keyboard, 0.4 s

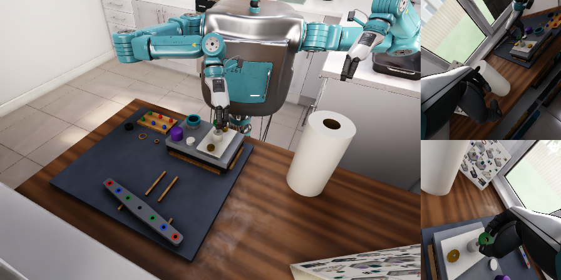R 41 487 608, -2 100 0, 11 0 -99, 29, tips 15 21 125, 24 64 125, 6 66 125. L 426 370 683, 0 100 0, 62 -1 79, 12, tips 17 -27 106, 18 -66 108, 7 -43 74. Base. Camera 650, 2 68 73, 100 -2 0

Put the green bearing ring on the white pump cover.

R> f3 x15
